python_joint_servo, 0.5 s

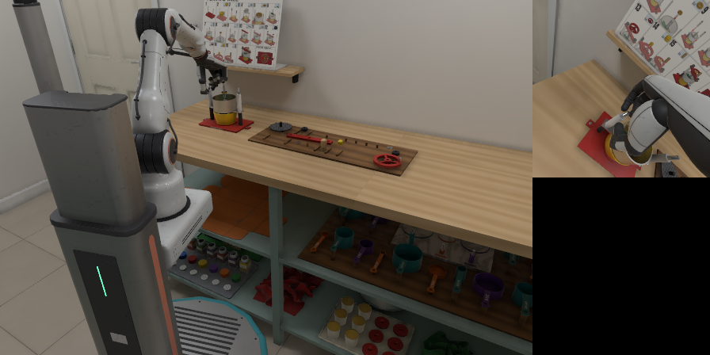R joints -13 29 80 -31 41 21, 796 140 996, 4 -1 -100, 99 -10 4, 18, tips 24 39 154, 24 94 157, 9 62 105, -14 57 94, -30 56 85. Torso joints 467. Base. Camera -795 -582 1495, 84 25 -48, 27 -96 -3
arm.servo_j([-0.223, 0.500, 1.402, -0.548, 0.709, 0.369])
arm.gripper.move(0.018)
arm.move_thumb(0.024, 0.039, 0.154)
arm.move_index(0.024, 0.094, 0.157)
arm.move_middle(0.009, 0.062, 0.105)
arm.move_ring(-0.014, 0.057, 0.094)
arm.move_little(-0.030, 0.056, 0.085)
torso.move(0.467)
base.move(0.000, 0.000, 0.000)

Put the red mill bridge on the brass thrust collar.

arm.servo_j([-0.147, 0.395, 1.417, -0.475, 0.791, 0.201])
arm.move_little(-0.030, 0.056, 0.084)
